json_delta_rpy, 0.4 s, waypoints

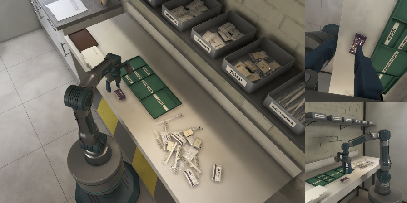R 332 244 97, 1 5 -100, 100 0 1, 52. Base. Camera -77 -768 1422, 33 48 -81, 83 -56 0

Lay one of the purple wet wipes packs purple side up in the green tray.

{"arm": {"position": {"x": 34.5, "y": -8.2, "z": -48.3}, "rotation": {"roll": -2.6, "pitch": -3.2, "yaw": -3.9}}, "base": {"forward": 0.0, "left": -0.2, "turn_left": 0.0}}
